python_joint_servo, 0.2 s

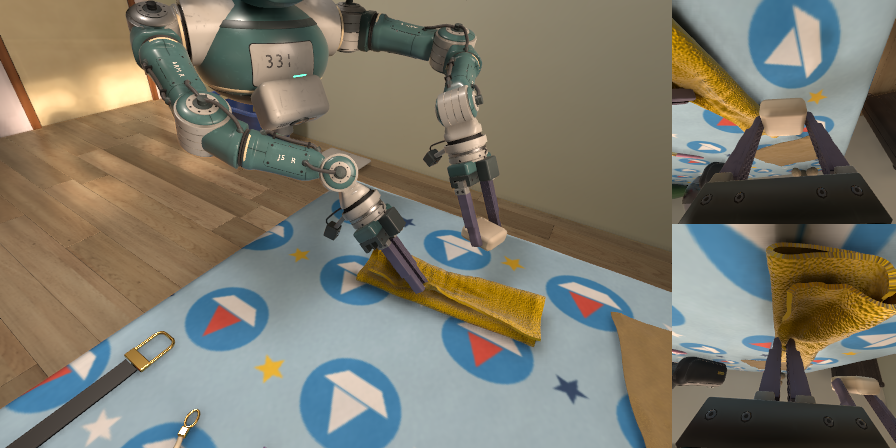R joints 66 1 -92 58 40 -38 44, 503 79 38, 59 39 -71, -54 84 0, 6. L joints 84 43 -99 88 58 -63 69, 490 236 84, 49 11 -87, -23 97 0, 59. Torso joints 209. Camera 816 -262 466, -71 40 -58, 47 88 3
right.servo_j([1.157, 0.024, -1.599, 1.015, 0.699, -0.668, 0.775])
right.gripper.move(0.006)
left.servo_j([1.469, 0.757, -1.734, 1.531, 1.008, -1.095, 1.198])
left.gripper.move(0.059)
torso.move(0.209)

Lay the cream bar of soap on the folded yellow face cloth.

right.servo_j([1.157, 0.021, -1.599, 1.012, 0.699, -0.668, 0.774])
right.gripper.move(0.004)
left.gripper.move(0.053)
